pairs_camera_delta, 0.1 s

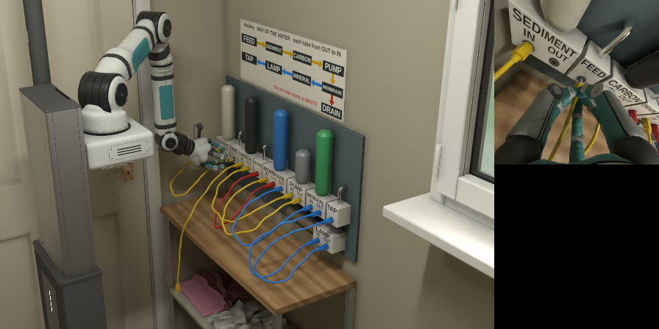R -88 -18 2551, 77 28 57, 33 59 -74, 7, tips 0 -10 146, 9 -3 144, 7 9 146, -7 12 146, -12 -5 145. Base. Camera 1956, -1 -93 -38

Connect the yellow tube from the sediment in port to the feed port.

position x=+3 y=+0 z=+1 rotation rx=-0.1 ry=+0.0 rz=+0.2 grip=+17 thumb thumb_x=+0 thumb_y=+26 thumb_z=-20 index index_x=-31 index_y=+10 index_z=-27 middle middle_x=-21 middle_y=-29 middle_z=-31 ring ring_x=+20 ring_y=-30 ring_z=-31 little little_x=+33 little_y=+12 little_z=-29 | base forward=+0 left=+0 turn_left=+0.0
